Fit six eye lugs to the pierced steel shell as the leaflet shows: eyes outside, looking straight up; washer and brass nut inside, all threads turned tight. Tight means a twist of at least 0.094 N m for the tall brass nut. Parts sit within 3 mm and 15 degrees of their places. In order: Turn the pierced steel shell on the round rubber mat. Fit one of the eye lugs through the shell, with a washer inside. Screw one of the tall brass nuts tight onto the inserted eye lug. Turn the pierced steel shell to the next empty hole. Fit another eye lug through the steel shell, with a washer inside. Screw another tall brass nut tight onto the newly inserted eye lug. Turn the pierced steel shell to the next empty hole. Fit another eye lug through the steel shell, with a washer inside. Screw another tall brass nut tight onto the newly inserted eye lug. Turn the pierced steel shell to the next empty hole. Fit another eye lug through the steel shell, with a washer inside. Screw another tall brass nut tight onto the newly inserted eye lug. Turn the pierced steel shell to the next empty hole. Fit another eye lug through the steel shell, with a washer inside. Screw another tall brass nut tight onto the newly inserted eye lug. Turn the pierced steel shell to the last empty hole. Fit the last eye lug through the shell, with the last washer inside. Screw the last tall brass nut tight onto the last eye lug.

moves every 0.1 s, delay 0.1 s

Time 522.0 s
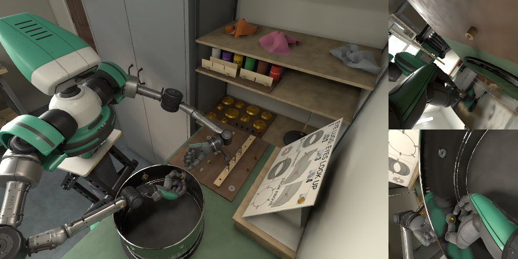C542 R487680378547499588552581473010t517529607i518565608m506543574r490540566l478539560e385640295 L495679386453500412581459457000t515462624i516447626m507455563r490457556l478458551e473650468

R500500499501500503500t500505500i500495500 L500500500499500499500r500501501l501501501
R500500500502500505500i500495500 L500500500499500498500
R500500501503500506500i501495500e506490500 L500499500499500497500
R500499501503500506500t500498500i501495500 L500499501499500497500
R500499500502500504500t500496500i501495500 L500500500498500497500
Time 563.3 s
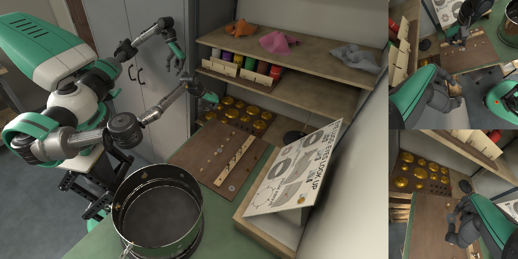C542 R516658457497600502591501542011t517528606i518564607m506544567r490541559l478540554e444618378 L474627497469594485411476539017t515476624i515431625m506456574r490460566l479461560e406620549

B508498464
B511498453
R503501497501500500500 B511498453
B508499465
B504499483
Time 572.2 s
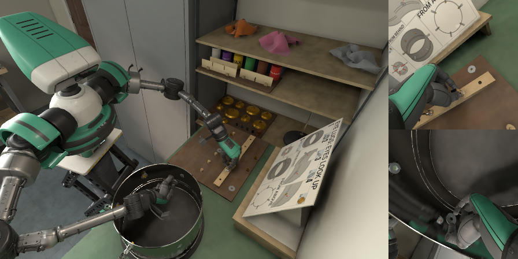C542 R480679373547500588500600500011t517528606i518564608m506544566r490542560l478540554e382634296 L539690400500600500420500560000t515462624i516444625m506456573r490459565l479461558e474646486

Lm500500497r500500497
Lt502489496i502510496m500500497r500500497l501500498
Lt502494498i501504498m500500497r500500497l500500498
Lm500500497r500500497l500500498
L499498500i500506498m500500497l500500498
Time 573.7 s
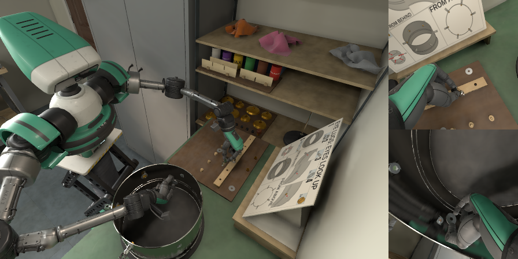C542 R480679373547500588500600500011t517528606i518564608m506544566r490542560l478540554e382634296 L536679401468594491417477550000t515460624i516445625m507455563r490458556l478458551e476642482

L491490504495490527500t502490497i501509497
L488494504495489527500
L486498504495488526500
L484501503496486525500t502490496i502510496
L482502504498485525500e497507507
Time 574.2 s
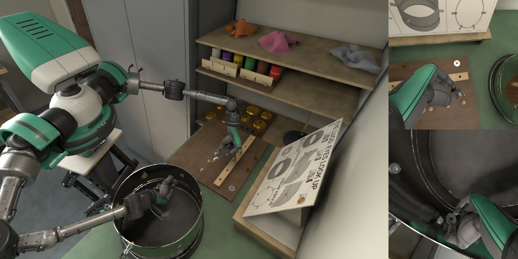C542 R480679373547500588500600500011t517528606i518564608m506544566r490542560l478540554e382634296 L529674402432568471427443538000t515460624i516445625m507455563r490457556l478458551e477641476

L481502504499483524500
L481503504501482523500t502488496i501510496
L480503505501481522500i501511496
L480502505501480522500
L479502504502480522500i502511496
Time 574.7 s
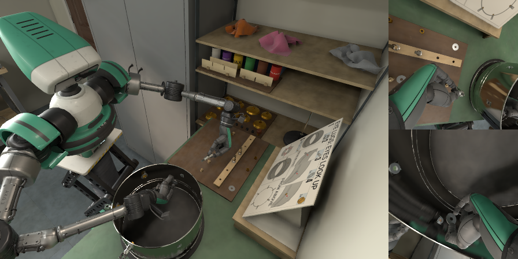C542 R480679373547500588500600500011t517528606i518564608m506544566r490542560l478540554e382634296 L519675403424536446447417518000t515460624i516445625m507455563r490457556l478458551e475647482

L479502504502480522500
L479503504501481522500
L479502504501481522500e487510527
L479502502501482520500
L479503499501484518500
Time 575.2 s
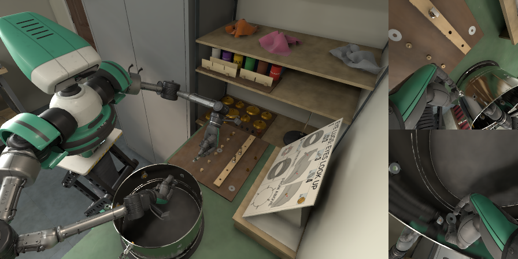C542 R480679373547500588500600500011t517528606i518564608m506544566r490542560l478540554e382634296 L508675404438510422480402503000t515460624i516445625m507455563r490457556l478458551e469654496

L481505494501487515500
L483505489501491511500
L486506487500495506500
L489506486500498503500
L492505488500499501500
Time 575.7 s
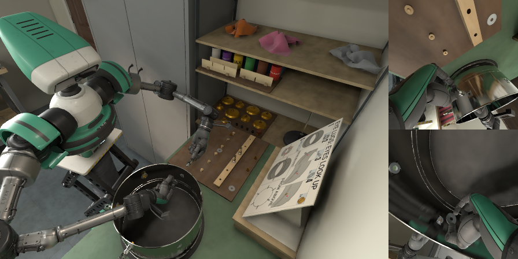C542 R480679373547500588500600500011t517528606i518564608m506544566r490542560l478540554e382634296 L500677399452500412500400500000t515460624i516445625m507455563r490457556l478458551e464658502

L495504491
L497502495
hold
hold
hold
L500497497501499499500
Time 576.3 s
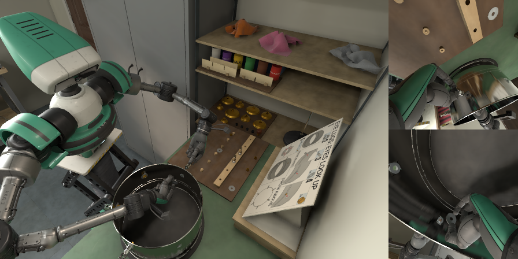C542 R480679373547500588500600500011t517528606i518564608m506544566r490542560l478540554e382634296 L498679395453500412500400500000t515460624i516445625m507455563r490457556l478458551e464660501

L501495494502498498500
L500495493503498498500
L499497493503498498500
L497499494t503488496
L496501496
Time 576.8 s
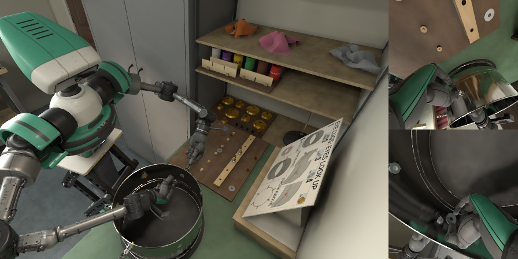C542 R480679373547500588500600500011t517528606i518564608m506544566r490542560l478540554e382634296 L499677392456505411497400496000t515460624i516445625m507455563r490457556l478458551e465658500

hold
hold
hold
L499500499
L497500498
L496501496
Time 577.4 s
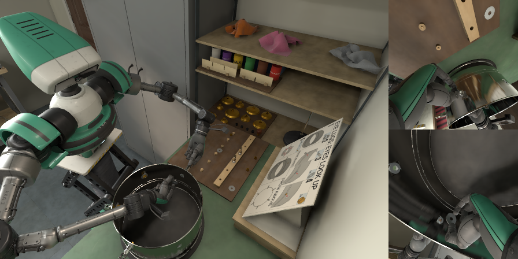C542 R480679373547500588500600500011t517528606i518564608m506544566r490542560l478540554e382634296 L497678391456505411497400496000t516460624i516445625m507455563r490457556l478458551e465659500

L496502496
L496502496
L496501497
L497500497
L497499496
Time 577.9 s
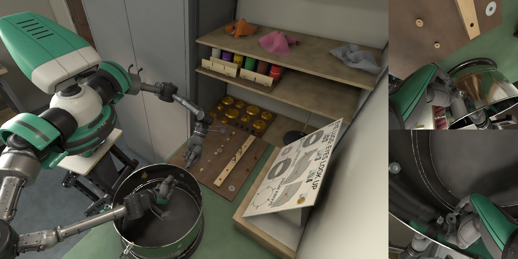C542 R480679373547500588500600500011t517528606i518564608m506544566r490542560l478540554e382634296 L496679390456505410497400496000t516460624i517445625m507455563r490457556l478458551e465659499

hold
hold
L500498498
L502497501
L503497503
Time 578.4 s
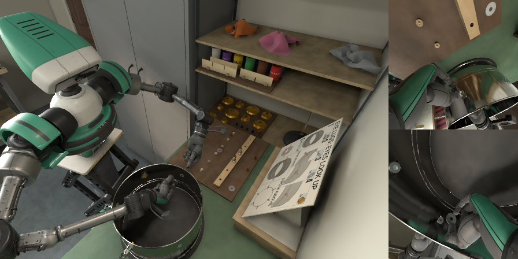C542 R480679373547500588500600500011t517528606i518564608m506544566r490542560l478540554e382634296 L496678390456505410497400496000t516460624i516445625m507455563r490457556l478458551e465659499

L504498505
L504498505
L502499503
hold
hold
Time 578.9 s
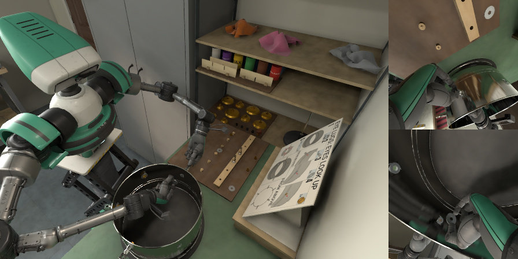C542 R480679373547500588500600500011t517528606i518564608m506544566r490542560l478540554e382634296 L497678391456505411497400496000t516460624i516445625m507455563r490457556l478458551e465659500

L498500498
L497501498
L496501497
L496501497
L495501496
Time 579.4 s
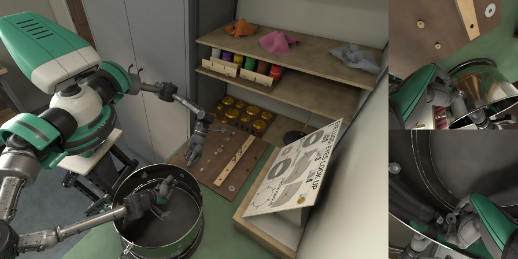C542 R480679373547500588500600500011t517528606i518564608m506544566r490542560l478540554e382634296 L496678390456505411497400496000t516460624i516445625m507455563r490457556l478458551e465659500

L496502496
L497501496
L498500497
L499499498
hold
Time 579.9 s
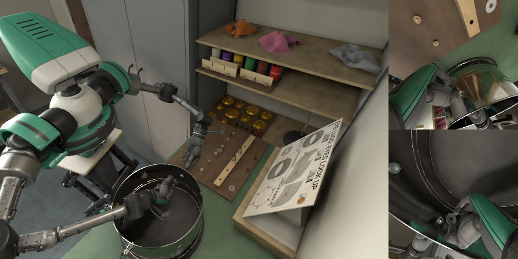C542 R480679373547500588500600500011t517528606i518564608m506544566r490542560l478540554e382634296 L495679389456505411497400496000t516460624i516445625m507455563r490457556l478458551e464660499

hold
hold
L499499498
L498499496
L497499495
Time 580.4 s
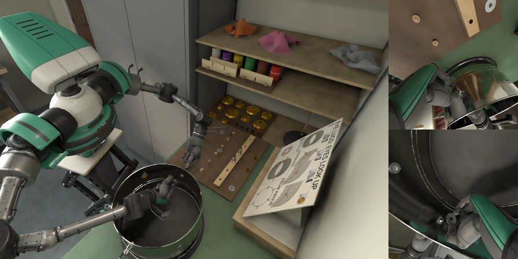C542 R480679373547500588500600500011t517528606i518564608m506544566r490542560l478540554e382634296 L495678388456505411497400496000t516460624i516445625m507455563r490457556l478458551e465660498

L498499496
hold
hold
hold
R505498502499502500500
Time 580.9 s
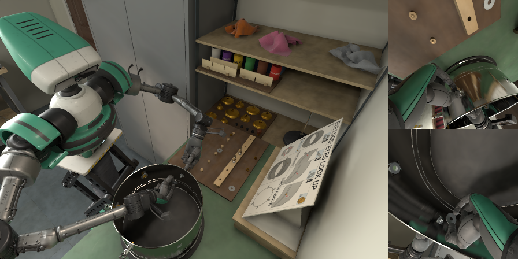C542 R480679373547500588500600500011t517528606i518564608m506544566r490542560l478540554e382634296 L494678387456505411497400496000t516460624i516445625m507455563r490457556l478458551e465660498

R510496503498503501500
R512494505497503501500
R511495504497503502500
R507498505
R503501505
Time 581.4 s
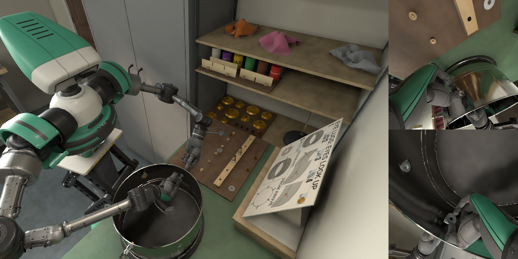C542 R485678375550504586498600496011t517528606i518564608m506544566r490542560l478540554e386632297 L494678387456505411497400496000t516460624i516445625m507455563r490457556l478458551e465660498

R501502505
R500502504
R500502503
R500502503
R500501503
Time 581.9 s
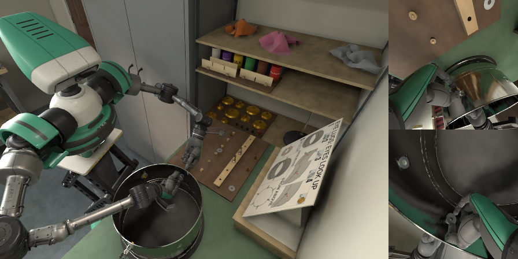C542 R485679377551504586498600496011t517528606i518564608m506544566r490542560l478540554e388632297 L494678387456505411497400496000t516460624i516445625m507455563r490457556l478458551e465660498

R500501503
R500501503
hold
R500500503
R501499503
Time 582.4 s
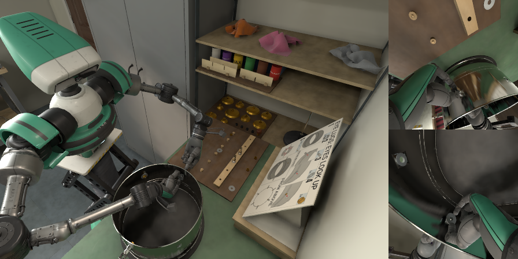C542 R486679378551505586498600496011t517528606i518564608m506544566r490542560l478540554e389632298 L494678387456505411497400496000t516460624i516445625m507455563r490457556l478458551e465660498

hold
hold
hold
R501499501
R502500503
R502500504
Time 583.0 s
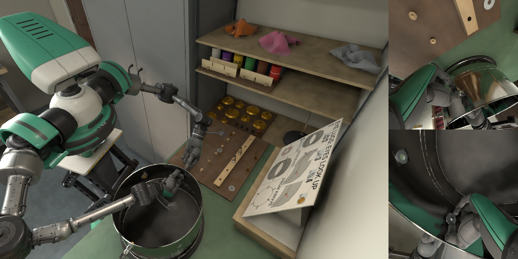C542 R486679379551505586498600496011t517528606i518564608m506544566r490542560l478540554e390632298 L494678387456505411497400496000t516460624i516445625m507455563r490457556l478458551e465660498

R502500504
hold
Rt501501501i501496498m500500501
Rt500501501
Rt500502500m501500500r500500499l500500499
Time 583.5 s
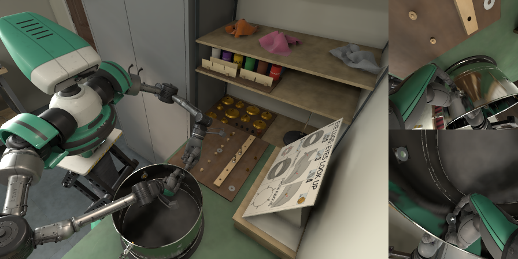C542 R487679380551504586498600496011t517528606i518564608m506544567r490542560l478540554e391632298 L494678387456505411497400496000t516460624i516445625m507455563r490457556l478458551e465660498

Rm500500499 Lt501492497i501509497
Rt500500499i500499500l500501500 Lt500497499i500503499
Rt500499500i500501500m499500500r500500501l500500501 Lt500501500i500499500
Rt500498500r500500501 Lt500501500i500499500
Rt500497501i500502500 Lt500502500i500498500
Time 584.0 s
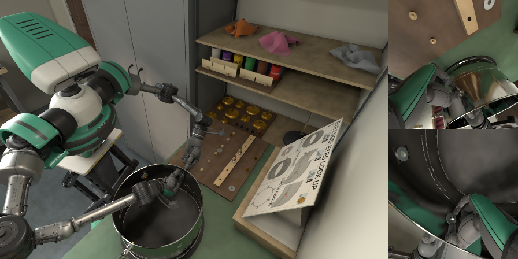C542 R487679380551504586498600496011t517528606i518565608m506544566r490542560l478540554e391632298 L494678387456505411497400496000t516461624i516444625m507455563r490457556l478458551e465660498

Rt500496501i500503500 Lt501502500i500498500
Rt499493502i499506500m500500502r500500501 L499500500t500507500i499494500m500500502r500501502l500501501
Rt500493502m501499504r500500502l500500502 Lt500512500i499487500m500499504l501503503
Rt500493501m501499505 L500500500t499511500i499486500m500501505r500500505l501502505
Rm500500505r500500502l500500503 Li499492500m500502507r500501504l500501503
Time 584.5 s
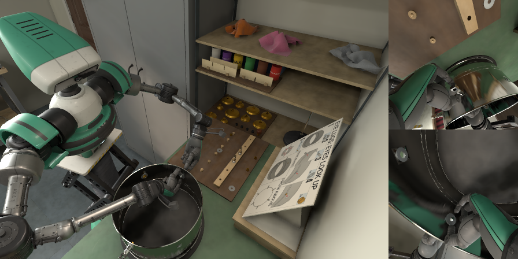C542 R487680380551504586498600496019t516523606i517571608m506543570r490542561l478540556e391633298 L494678386456505411497400496012t516470624i515434625m507454565r490458557l478460553e465660498

Rt500496501r500500502 Li500499500m500502506r500501507l500499504
Li500502500m500501505l501501504
Rm500500501r499500502l501500501 Lr500501504l501501504
L501499503m500500502
Rr500499501 L502499506r500500501
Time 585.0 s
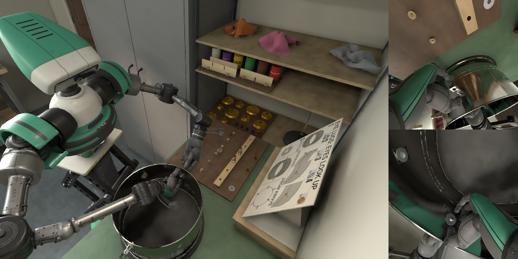C542 R487680380551504586498600496022t516520606i517571608m506544574r490542564l478540558e391633298 L494678386456505411497400496017t515475624i515430625m507457573r490460565l479461559e465660497

R499499500r500499501l500499501 L504499509
R498499496t501499501 L505498512500501499500
R497499491r500499501 L505494518500503496500
R495498485t500503500 L504490524501506493500
R494496481499499499500e487496496 L502484528502510489500
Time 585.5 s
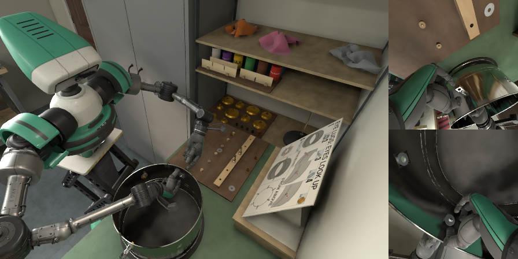C542 R486679377551505586498600496023t517519607i517571608m506544574r490540566l478539559e390633298 L496677393453507412494400496017t515475624i515430625m507457574r490460566l479461559e464659500

R493494480498497498500 L499479531502513486500
R494491481495494496500 L497474534502516482500e499479519
R496488484492490495500 L495470536502518480500
R498484488489486492500 L494468537503519479500
R499482492487483490500 L494468537503519479500
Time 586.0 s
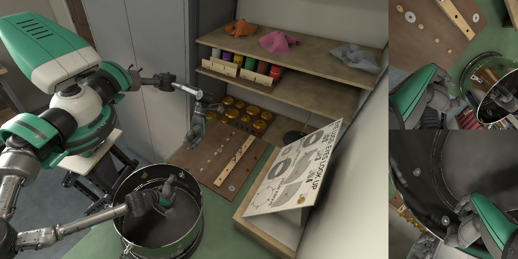C542 R483675368542509590505599488021t517522607i517571608m506544574r490540566l478539559e384631296 L494665411437527427464407497017t515475624i515430625m507457574r490460566l479461559e463650510

R501478495485481489500 L494468537503519479500
R501477497483480488500 L493469536503519480500
R501476498483480488500 L492468536503519480500
R501476497483480488500 L492468537503519479500
R501477496484479488500 L492468537503519479500
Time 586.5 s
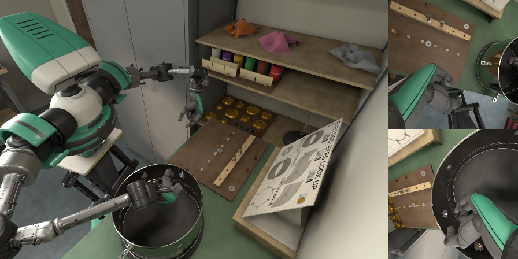C542 R482665366513530595533589468021t517522607i517571608m506544574r490540566l478539559e386627297 L490650431432556452433427510017t515475624i515430625m507457574r490460566l479461559e460640519

R501479496484479487500 L492469536503519479500
R502483493484480487500e508487503 L491468536502520480500
R502486490484480487500e507488503 L490469536503519480500
R502491487485479488500 L491469536503519480500
R502495484486478488500 L491472534503518481500
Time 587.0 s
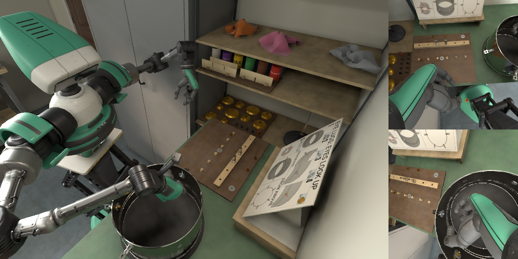C542 R482657361490556582565566463021t517522607i517571608m506544574r490540566l478539559e391621298 L486634451447581476417455533017t515475624i515430625m507457574r490460566l479461559e451630529

R503496482488477487500 L492475529502515484500
R504497481489477486500 L493480524502512487500
R504499481490476486500 L495486517501509491500
R503499481490476487500 L497491511501506494500
R502499481490476487500 L499495506501503497500
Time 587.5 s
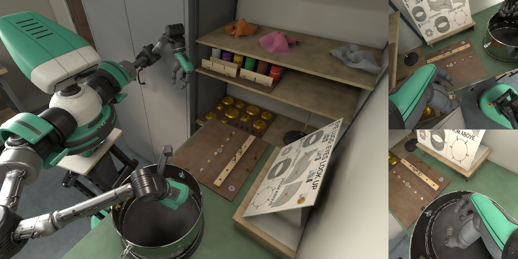C542 R483656351475575561590542485021t517522607i517571608m506544574r490540566l478539559e392621298 L482624464465593489417475550017t515475624i515430625m507457574r490460566l479461559e440623536

R502499481490476486500 L500498502500501499500
R502499481490476486500
R502499481490476487500
R502499481490476487500e500499500
R501499481491476487500
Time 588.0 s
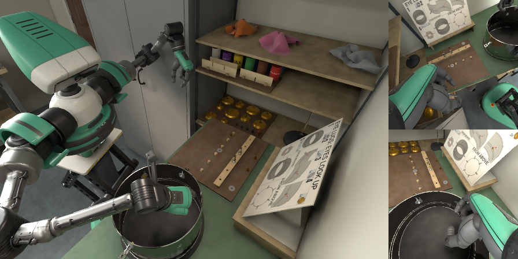C542 R484656340475590535596519521021t517522607i517571608m506544574r490540566l478539559e392623298 L482623465466594490418476552017t515475624i515430625m507457574r490460566l479461559e438623537

R501499481491476487500
R501499481490476487500
R501499482490476486500
R500500482491477487500
R500500484492480489500
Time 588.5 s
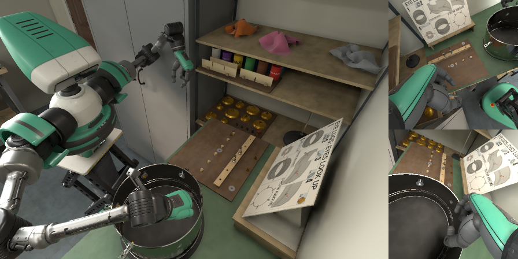C542 R486656330488599511581503558021t517522607i517571608m506544574r490540566l478539559e392624298 L483623465466594490418476552017t515475624i515430625m507457574r490460566l479461559e439623537

R500500487493484491500
R500500491495488494500
R500500493497492496500
R500499497
hold
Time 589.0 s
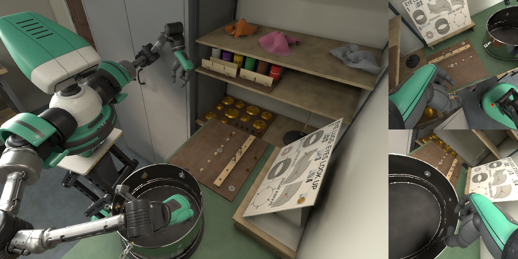C542 R486656324500600500566500575021t517522607i517571608m506544574r490540566l478539559e391625298 L483624465466594490418476552017t515475624i515430625m507457574r490460566l479461559e439623537

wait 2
B500500501
B499502510
B497504525
B495507543
B493509556
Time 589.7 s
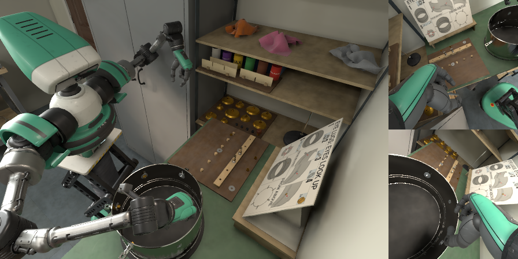C542 R489656327500600501564500577021t517522607i517571608m506544574r490540566l478539559e395625299 L481623468467594489416476549017t515475624i515430625m507457574r490460566l479461559e435623540

B492510565
B492510567
B493510564
B494508554
B496506539
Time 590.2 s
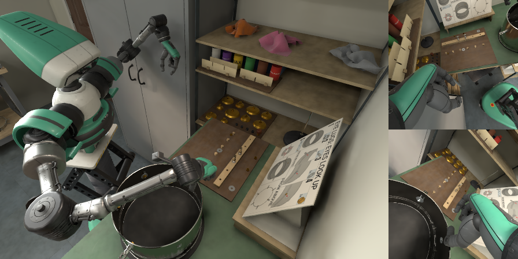C542 R505656360500600500545500589021t517522607i517571608m506544574r490540566l478539559e419625311 L466624496470594482407476529017t515475624i515430625m507457574r490460566l479461559e405623554

B498503521
B500502511
B502503516
B504506530
B506509544
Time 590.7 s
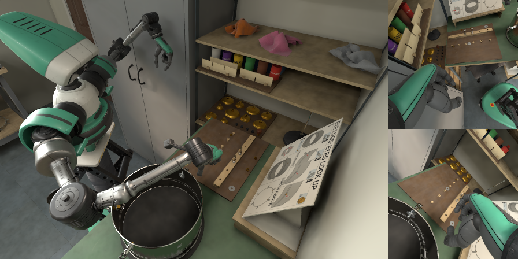C542 R510656373500600500537500593021t517522607i517571608m506544574r490540566l478539559e429625317 L458623505472594479405476521017t515475624i515430625m507457574r490460566l479461559e393623558

B508512556
B509514566
L500500502 B510514572
B510515576
B510515576
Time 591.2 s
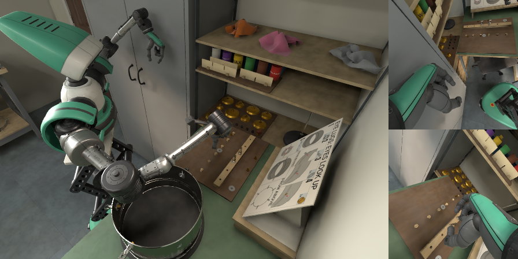C542 R523656408500600500517500599021t517522607i517571608m506544574r490540566l478539559e455625336 L445624527476594474403476501017t515475624i515430625m507457574r490460566l479461559e370623565

B509514573
B509513566
B508512557
B506509545
B504506531
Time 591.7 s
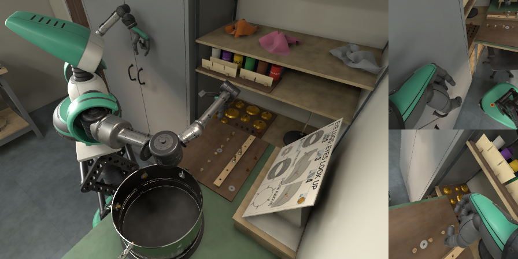C542 R528656452500600500492500600021t517522607i517571608m506544574r490540566l478539559e480625365 L424624547484594469406476477017t515475624i515430625m507457574r490460566l479461559e341623566

B503503516
hold
hold
hold
hold
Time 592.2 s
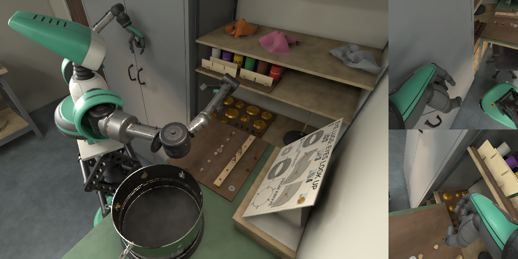C542 R528656462500600500486500599021t517522607i517571608m506544574r490540566l478539559e485625373 L418623551486594468407476471017t515475624i515430625m507457574r490460566l479461559e335623565

hold
R504504501
R510510501
R518518501
R525524502
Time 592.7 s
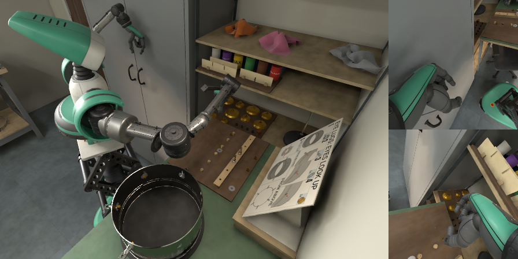C542 R529658462500600500487500599021t517522607i517571608m506544574r490540566l478539559e486626374 L418623551486594468407476471017t515475624i515430625m507457574r490460566l479461559e335623565

R532532504500499500500
R535538505
R533541504
R529542503
R521541501
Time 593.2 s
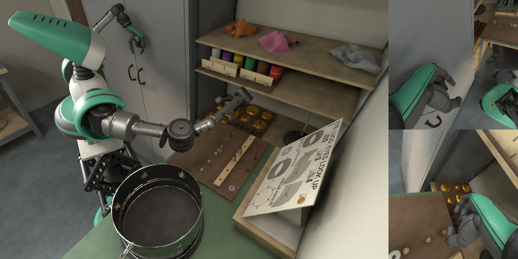C542 R545675464499600500486500599021t517522607i517571608m506544574r490540566l478539559e489632387 L418623551486594468407476471017t515475624i515430625m507457574r490460566l479461559e335623565

R514540501499499499500
R507534500e499510514
R502528500e499508507
R500520499e498506500
R499514500
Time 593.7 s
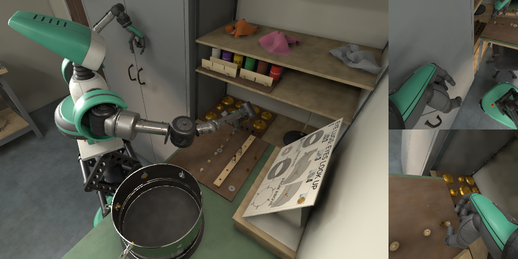C542 R552694465499600500485500599021t517522607i517571608m506544574r490540566l478539559e490638397 L418623551486594468407476472017t515475624i515430625m507457574r490460566l479461559e335623565

R500506500
hold
hold
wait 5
R500504501t500504500i500496500
R500508501
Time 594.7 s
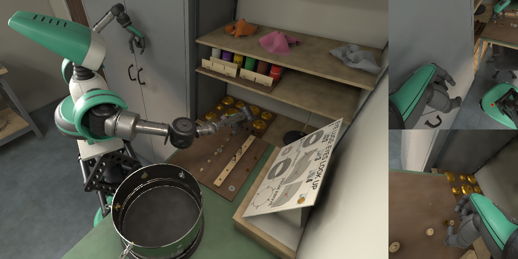C542 R552697465500600500485500599021t517522607i517571608m506544574r490540566l478539559e489639397 L418623551485594468407476472017t515475624i515430625m507457574r490460566l479461559e335623565

R500513501501500499500
R500515500t500501499i500498499
R500514499t500499500i500499500
R500510500t500499499i500498499
R500507500t501502499i501496499m500500498r500500498l501500499
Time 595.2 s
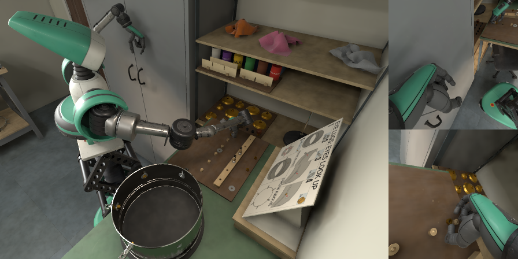C542 R552704465500600500485500599015t517525606i517567607m506544574r490540566l478539559e489642399 L418623551485594468407476472017t515475624i515430625m507457574r490460566l479461559e335623565

R500505500t501502500i500501500m500500501r500500501l501500500
Ri500501501m500500501r500500501
Rr500500501
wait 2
Rt500503500i500497500
Rt500505500i500495500
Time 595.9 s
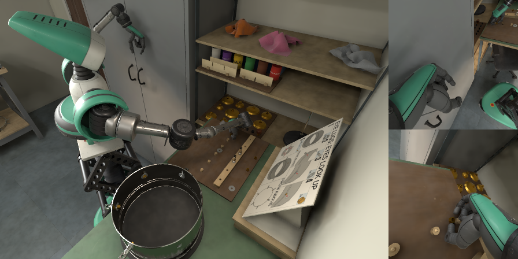C542 R552706465501600501485500599013t518527607i517567608m506543574r490540566l479539559e489643399 L418623551485594468407476472017t515475624i515430625m507457574r490460566l479461559e335623565

Ri500495500
Ri501495500
Ri501494500
Rt500501500i501494500
Rt500502500i500494500
